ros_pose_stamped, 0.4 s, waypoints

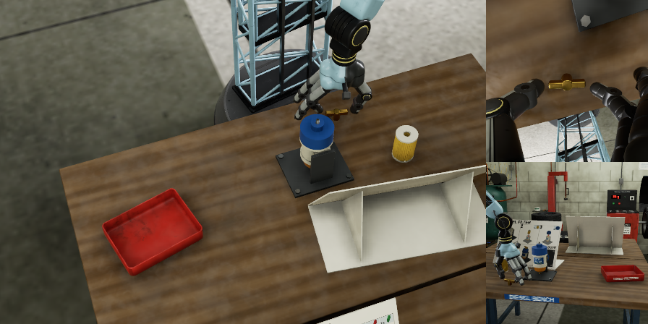R 529 -224 44, 0 -3 -100, -52 -85 2, 69, tips 0 -46 175, 30 103 172, 0 46 178, -30 105 172. Camera 1599 -1082 1571, -54 29 -79, 50 86 -3
pose: {position: {x: 0.5292, y: -0.2241, z: 0.0440}, orientation: {x: 0.963, y: -0.270, z: 0.006, w: 0.013}}
gripper: {position: 0.0693}
thumb: {thumb_x: 0.0000, thumb_y: -0.0464, thumb_z: 0.1752}
index: {index_x: 0.0303, index_y: 0.1026, index_z: 0.1722}
middle: {middle_x: 0.0000, middle_y: 0.0462, middle_z: 0.1780}
ring: {ring_x: -0.0303, ring_y: 0.1047, ring_z: 0.1720}

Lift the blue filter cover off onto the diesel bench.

pose: {position: {x: 0.5765, y: -0.2922, z: 0.1607}, orientation: {x: 0.937, y: -0.248, z: 0.233, w: 0.079}}
gripper: {position: 0.1023}
thumb: {thumb_x: 0.0000, thumb_y: -0.0640, thumb_z: 0.1760}
index: {index_x: 0.0303, index_y: 0.1247, index_z: 0.1572}
middle: {middle_x: 0.0000, middle_y: 0.0624, middle_z: 0.1781}
ring: {ring_x: -0.0303, ring_y: 0.1248, ring_z: 0.1567}
